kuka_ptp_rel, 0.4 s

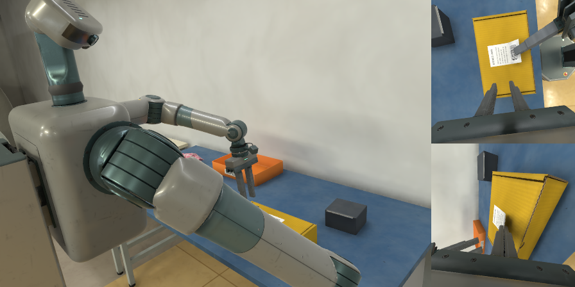R joints 42 29 -86 117 -11 -70 -4, 581 -3 106, 78 31 -54, -56 -3 -83, 0. L joints 85 27 -103 89 88 -67 -26, 642 101 159, 0 -13 -99, -100 -4 0, 35. Torso joints 822. Base. Camera -156 -707 751, 61 73 -31, 74 -66 -11

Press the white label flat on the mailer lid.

R: PTP_REL {A1 -0.01, A2 -0.07, A3 -0.03, A4 0.01, A5 -0.05, A6 -0.10, A7 -0.02}
R: GRIP(0.4)
L: PTP_REL {A1 -0.23, A2 -10.75, A3 -2.06, A4 -8.30, A5 0.16, A6 -1.82, A7 2.98}
L: GRIP(20.2)
